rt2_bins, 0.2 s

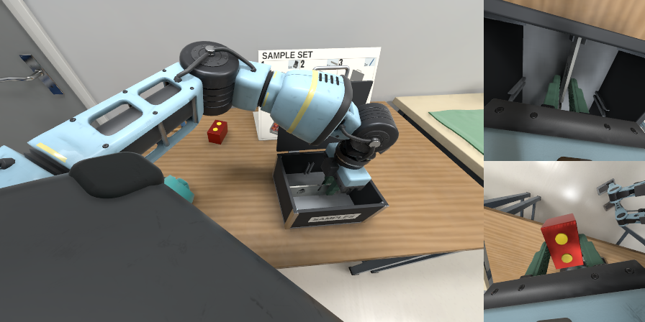R 416 -297 264, 6 5 -100, -94 33 -4, 50. L 523 -3 50, 0 -1 -100, -76 -65 1, 16. Base. Head 36 50. Camera 177 45 464, 52 38 -77, 59 -81 0

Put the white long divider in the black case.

0 128 128 128 128 128 128 163 129 129 154 130 130 128 217 128 128 128 128 128
